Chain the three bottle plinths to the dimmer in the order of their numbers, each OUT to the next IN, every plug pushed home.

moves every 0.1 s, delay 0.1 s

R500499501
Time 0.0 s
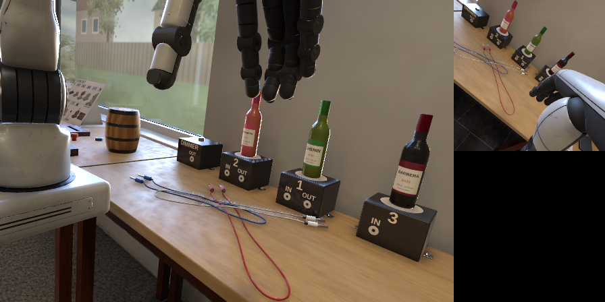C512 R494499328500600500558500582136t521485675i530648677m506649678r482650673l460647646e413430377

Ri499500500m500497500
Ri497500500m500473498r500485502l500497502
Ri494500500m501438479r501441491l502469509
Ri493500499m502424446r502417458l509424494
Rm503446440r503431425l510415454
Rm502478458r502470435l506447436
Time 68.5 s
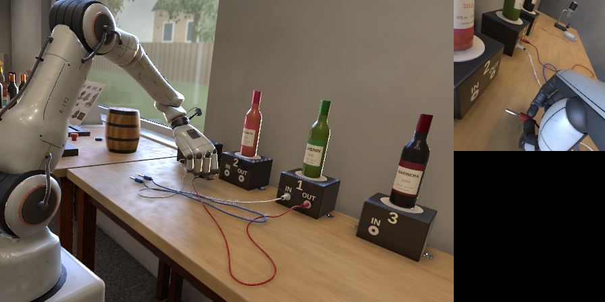C512 R484581489515598515571500430000t524554654i526580656m509564589r485561579l469559572e419481407

R517499516499503502500
R519500518499503502500
R518500517499502501500
R513499514500501501500
R510499510
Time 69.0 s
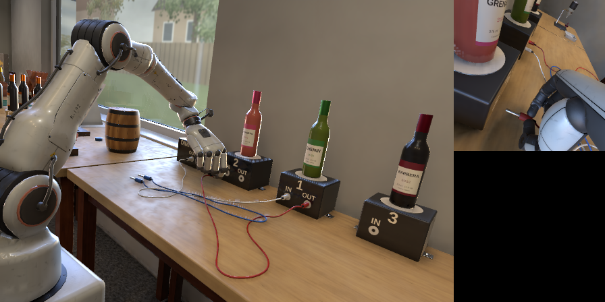C512 R492581498512599511568500427000t524554654i526580656m509564589r485561579l469559572e424488418

R507498506
R505499504
R504499503
R503500502
hold
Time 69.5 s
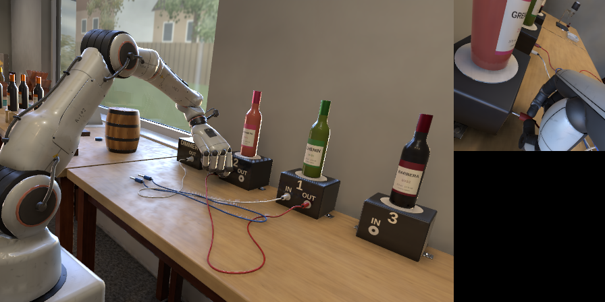C512 R495581502512599512568501426000t524554654i526580656m509564589r485561579l469559572e427491422

hold
hold
R501498500
R502498501
R504499503
R505499504
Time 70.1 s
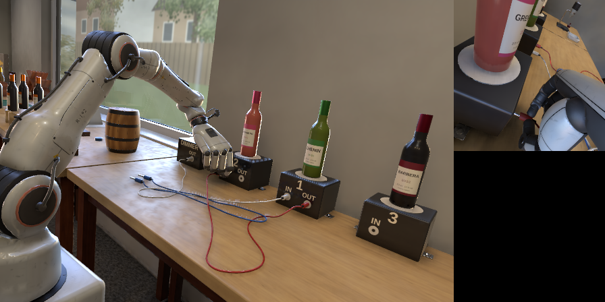C512 R496581503512599512568501426000t524554654i526580656m509564589r485561579l469559572e427492422

R506499505
R507498506t505522488i504480489
R507498506
R507498506
R508498508500500499500
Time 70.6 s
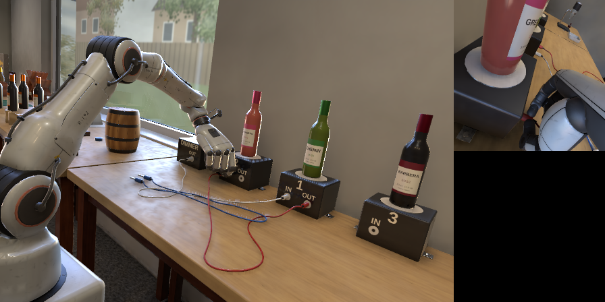C512 R498581505512599512567501426000t523554653i526581656m509564589r485561579l469559572e428494425

R509498508t504521488i504479487
R508498508
R508498507
R507498507
R507498506
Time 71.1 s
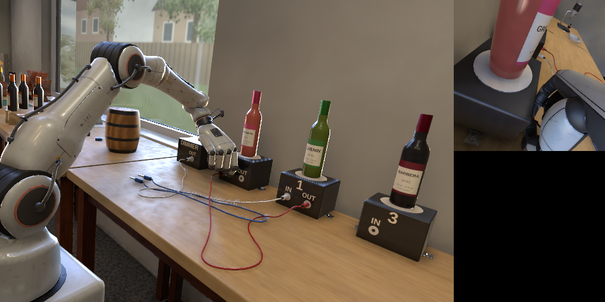C512 R500581507512599512567500425000t520555653i526581656m509564589r485561579l469559572e430497427

hold
hold
hold
R504498503
R503498501t506515493i503484491
R502498500t502505498i501494498
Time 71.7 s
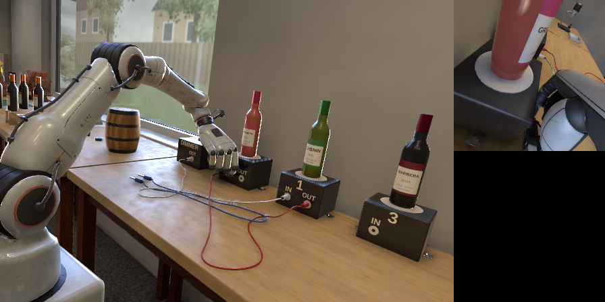C512 R501581508513598512567500426000t519555653i526581656m509564589r485561579l469559572e430497427

R501498500t500499500i500501500
R501499500i500501500
Rt500498499i500502499
Rt500498500
R500499498t500496500i500503500
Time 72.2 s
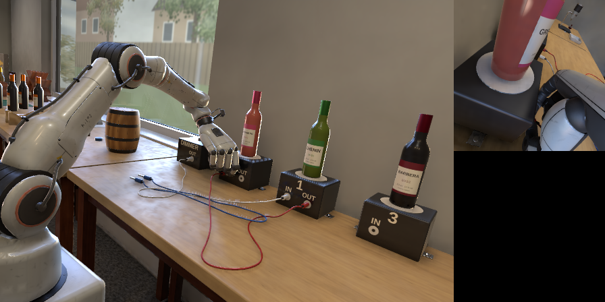C512 R501581508513598512567500426000t518553653i526583656m509564589r485561579l469559572e430497427

R499497497i499503500
R497494496t502497500i500502500m500499503r500499502l500499502
R494490492t504498501m500499508r501498506l500498505
R490487488t504498501m500499508r501498505l500498504
R485486485500497500500t504499501m500500509r501498509l501498507
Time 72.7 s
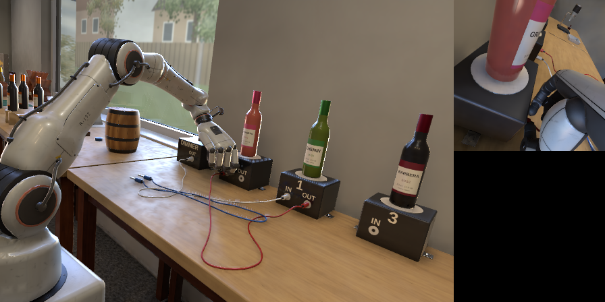C512 R499578506513598512567500426005t521548654i525586656m509563595r486559584l469557576e429495425

R481488485500493501500m499499508r500499507l501500505
R481490487500489500500m500500503r499499506l501500504
R482493490500486500500m500500503r499500503l501500502
R483495493500484500500m500500502r500500502l501499503
R484496495500482500500r500500502
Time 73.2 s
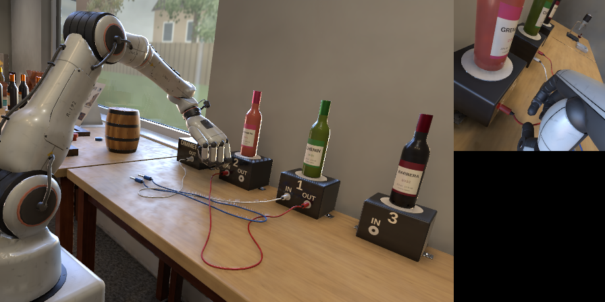C512 R490573499510598514580501440006t524548654i526586656m509562603r486557592l470556582e422484413

R484496495500481501500
R485496495501481501500m500500501
R485497495501481500500
R485497495501481500500
R484497495501482501500
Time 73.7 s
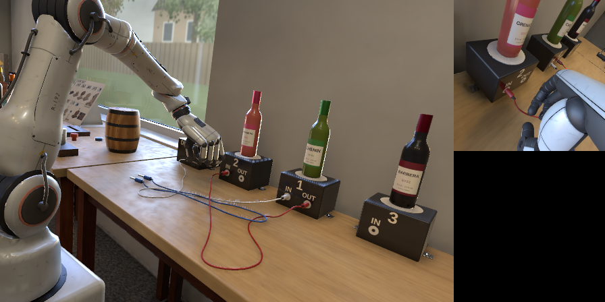C512 R481572497504598517596501473005t524548654i526586656m509562605r486557594l470556584e416477398

R485497495500481500500
R485497496500481500500
R484497496501481501500
R484497495501481501500
R485498495501481501500t500499500i499501500
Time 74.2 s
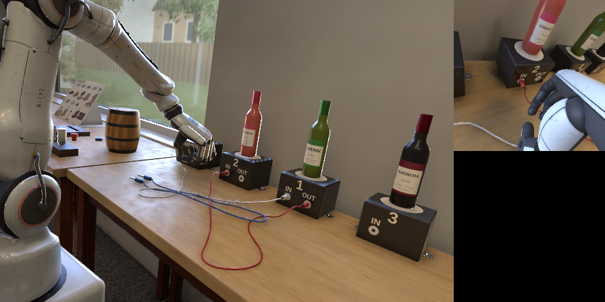C512 R472571495497598518600501508005t524548654i526586656m509562605r486557594l470556584e411473384

R485498496501481501500
R485498496501481501500
R485499496501481501500
R485500497500481501500
R485500497500482501500
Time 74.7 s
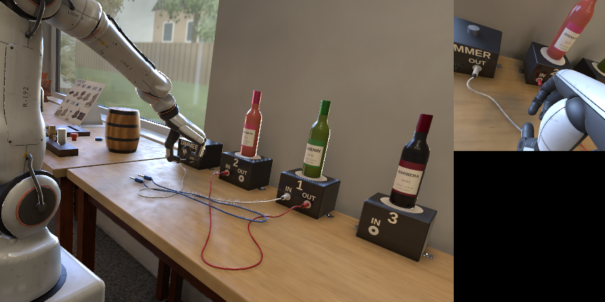C512 R463571493490598516590502543007t524547654i525587656m509562605r486557594l470556584e408472373

R484501497501481501500
R484501496501481501500
R485501496500481502500
R484501497500481502500
R484502497500481502500
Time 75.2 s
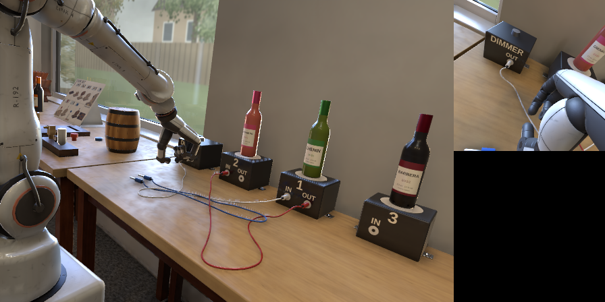C512 R455571491485598512569502572007t524547654i525587656m509562605r486557594l470556584e405472368

R483502497501481502500
R484503497501481502500
R484504498500481502500
R483505498500480502500
R483505498500481502500
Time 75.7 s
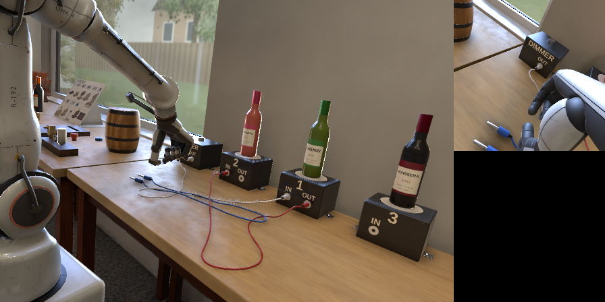C512 R446573489481598505539503592007t524547654i525587656m509562605r486557594l470556584e405472368

R484506497500482502500
R485507498500483502500
R487510498500485502500
R491513498500490502500
R494514499500494502500
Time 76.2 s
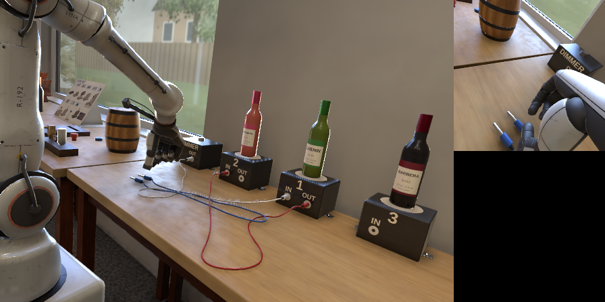C512 R438578488480598499509503600007t524547654i525587656m509562605r486557594l470556584e407472372

R497512499500497501500
R499508499
R500503499
hold
hold
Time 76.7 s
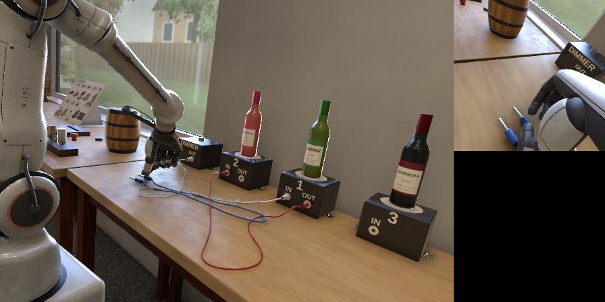C512 R437583487479598498505504600007t524547654i525587656m509562605r486557594l470556584e409472375

hold
R502501499
R503502499501499500500
R504503499
R503503498500499500500
R502504498
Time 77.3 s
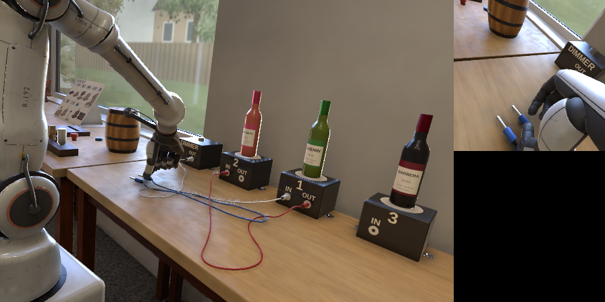C512 R438584487479598498504503600007t524547654i525587656m509562605r486557594l470556584e410472376

R501504499
R500505500
R500505500
R500505499
R500505499
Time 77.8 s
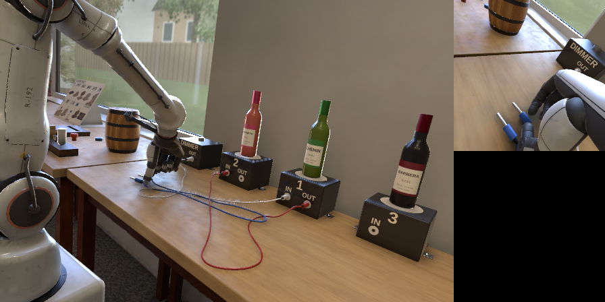C512 R439587487479598498504503600007t524547654i525587656m509562605r486557594l470556584e411473377

R500505499
R500505499
R500505499
R500499499i500500501
Rt500500501
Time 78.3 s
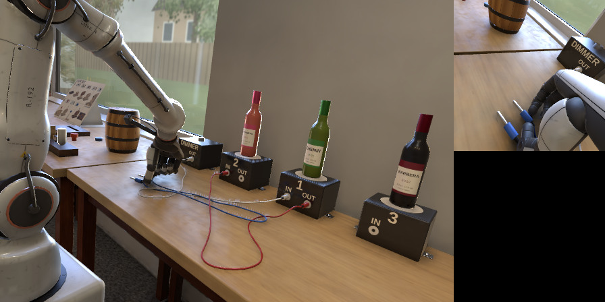C512 R439588487479598498504503600007t524547654i525587655m509562605r486557594l470556584e411473378

Ri500500501
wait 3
Rt500504500i500496500
Rt500505500i500495500
Ri500495500
Rt500500499i500499499
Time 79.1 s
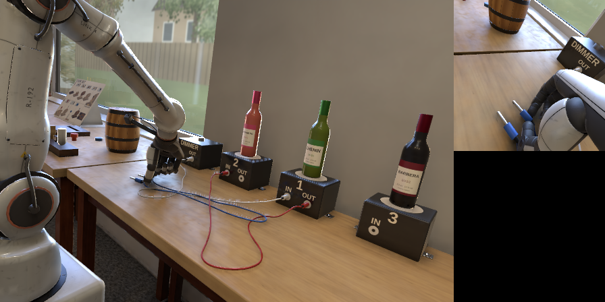C512 R439588487479598498504503600002t524550655i525584657m509562605r486557594l470556584e411473378

Rt502508495i502491495m500500497r500500497l500500498
Rt502517491i503483491m500499495r500500496l500500496
Rt503521489i504480489r500500496l501501496
Rt503519491m500500495r500500496l501501496
Rt504520490i504482490m500500495r500500496l501501497
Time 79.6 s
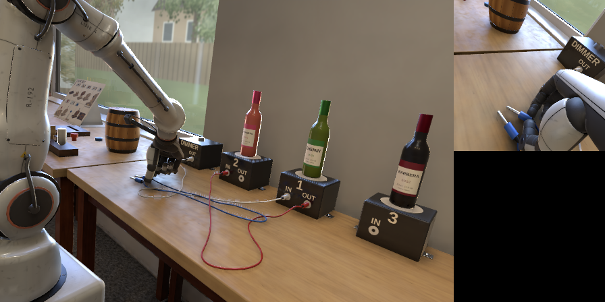C512 R439588487479598498504503600000t524553653i526580655m509561600r486557590l470556580e411473378

Ri504481490r500501496l501501497
Rt504520490m500500496r500501496l500501497
R500498499m500500496r500501496l500501497
R500496499
R501491499i504481489m500501496r499501496l500501497
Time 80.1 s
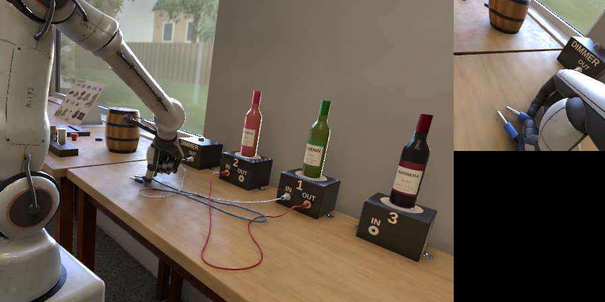C512 R439588487479598498504503600000t524553653i526579655m509561593r486558583l470558575e411473378

R502486499500502500500
R504483498500504500500
R507482497500508500500m500502499r500502499l500501499
R511483496499512500500
R514486495499516500500
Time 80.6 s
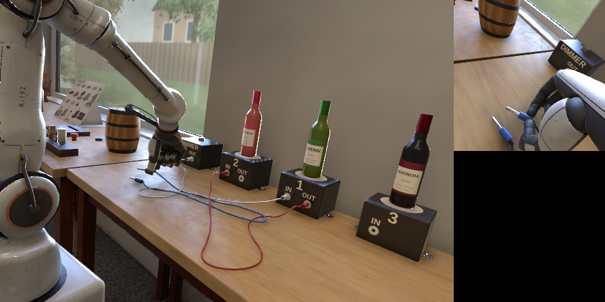C512 R441580486479598500513503599000t524553653i526579656m509563589r486560580l469560572e409472374

R515489495500518500500
R515490495500519500500
R516491494499519500500
R516492494499519499500
R516493495499519499500
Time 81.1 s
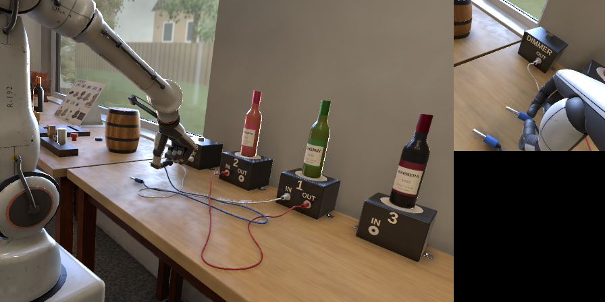C512 R449574484478597507546504589000t524553653i526579656m509564589r486560580l469560572e404472367

R516495495499519499500
R516497495499518499500
R515498495499518499500
R515498495499519499500
R516498494499519499500
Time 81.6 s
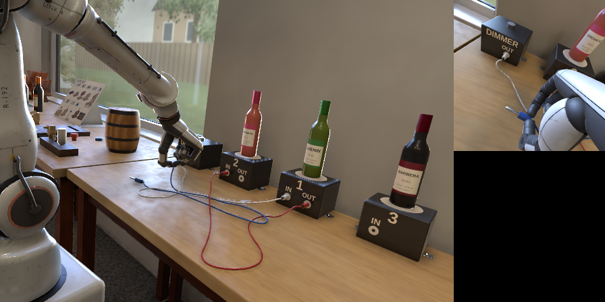C512 R458572483482597513574505567000t524553653i526579656m509564589r486560580l469560572e403473363

R516499494499519499500
R515499495499519499500
R515499495499519499500
R516500495499519500500
R515501495499519500500
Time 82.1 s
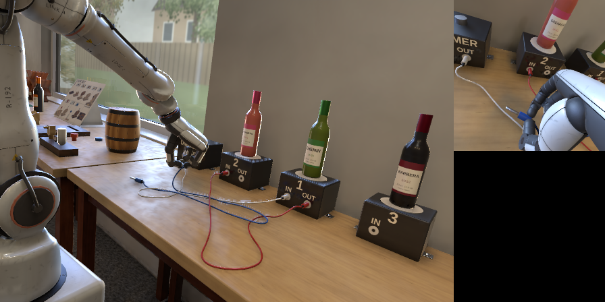C512 R467571481487597519593505537000t524553653i526579656m509564589r486560580l469560572e403472364

R515501495499519500500
R515501496499519499500
R515502496499518500500
R514503495499518500500
R515502495499519500500
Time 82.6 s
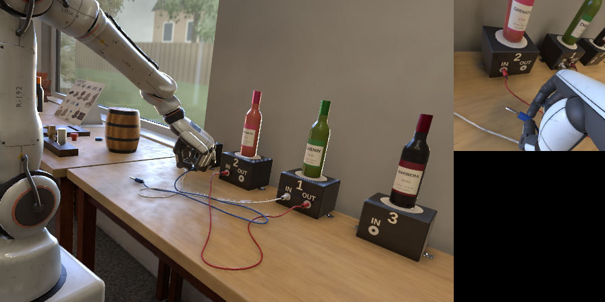C512 R475572479493597522600507503000t524553653i526579656m509564589r486560580l469560572e406472370

R514502496499519500500
R515503496499519500500
R515503495499519500500
R515504495499519500500
R514505496499519500500
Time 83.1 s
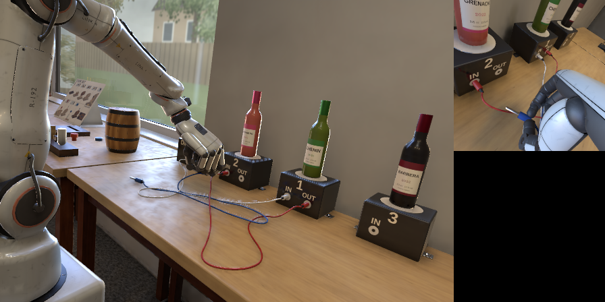C512 R484574477500598522594507467000t524553653i526579656m509564589r486560580l469560572e411473379

R514506496500518500500
R515506496500518500500
R515507497499517500500
R514507499499515500500
R512508500500511500500
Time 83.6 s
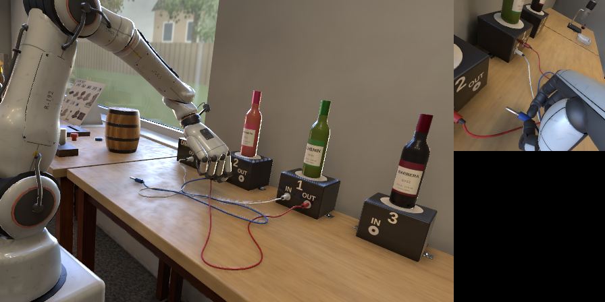C512 R492577476507598520578507437000t524553653i526579656m509564589r486560580l469560572e417475391

R509508502500507500500t505521490r499501499
R506507503
R503505502
hold
hold
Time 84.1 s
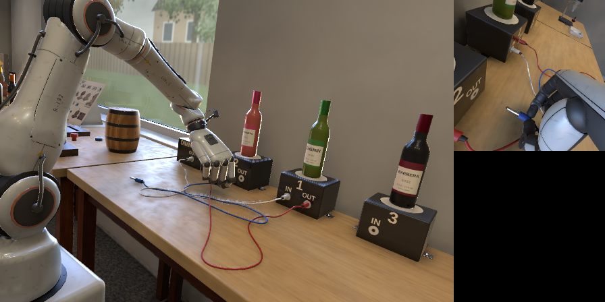C512 R496581477509598519572507431000t524553654i526580656m509564589r485561579l469560572e421478398

hold
R500499499
R501499500
R504499503
R508499507500499500500
R513499512499498501500
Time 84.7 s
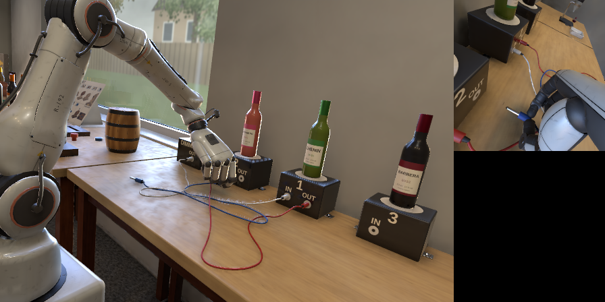C512 R497581478509598519572507431000t524553654i526580656m509564589r485561579l469560572e421478399

R517499516499497501500
R519499518499497501500
R518498516499497501500
R513499512
R509499508
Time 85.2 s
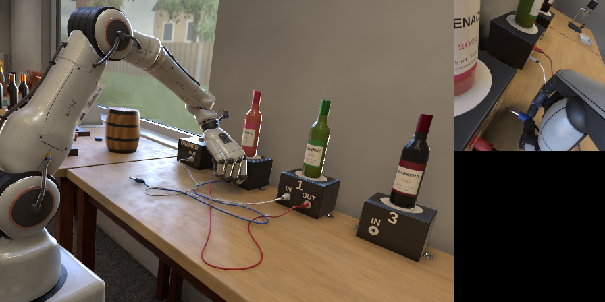C512 R506581487505598517575507434000t524553654i526580656m509564589r485561579l469560572e427483407

R506499506
R505498505
R504499503
R502500501500500500500
hold
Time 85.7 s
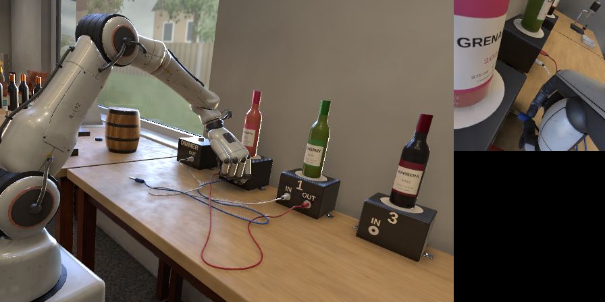C512 R509581490506598517575507435000t524553654i526580656m509564589r485561579l469560572e429485410

hold
R501499500
R502499501
R504499503
R504499504
R505499505
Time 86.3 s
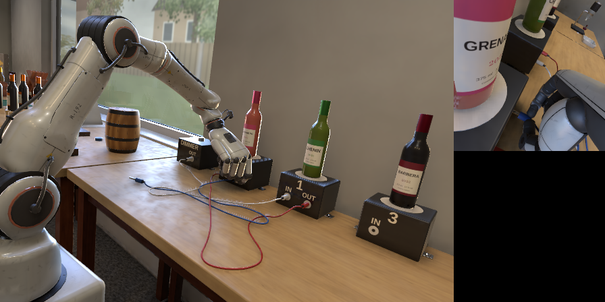C512 R510581491506598517575507435000t524553654i526580656m509564589r485561579l469560572e430486411

R506499505
R506498505
R507498506t507520490i504481488
R507498508
R508498508
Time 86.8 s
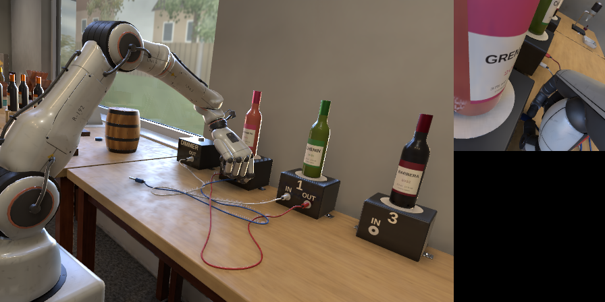C512 R512581494506598517575507434000t523554654i526580656m509564589r485561579l469560572e432488414

R508498507
R508498508t504520489i504480488
R508498508
R508498508
hold
